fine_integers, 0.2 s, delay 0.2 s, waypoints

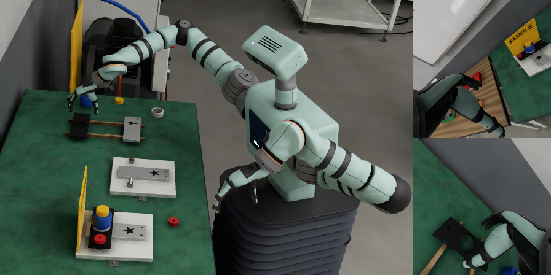R 562 -463 84, -1 0 -100, 89 -45 -1, 74, tips 13 -4 104, 18 83 105, 3 83 105. L 437 398 292, 0 0 -100, -100 0 0, 81, tips 13 10 103, 18 -89 104, 3 -90 105. Base. Camera 1063 1372 1121, -41 -76 -50, -91 40 13
56205,-46295,8370,-26651,-16465,177,7405,1305,-367,10420,1796,8315,10485,333,8280,10506,43696,39816,29194,-22226,22194,-45,8060,1270,1033,10331,1783,-8905,10426,341,-8954,10524,0,0,0

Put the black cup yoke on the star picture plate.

56814,-47879,5570,-25852,-17804,75,7470,1307,-425,10444,1796,8346,10464,335,8358,10509,43766,39897,29149,-22236,22213,2,8060,1268,1033,10331,1784,-8905,10425,341,-8954,10524,23,22,6
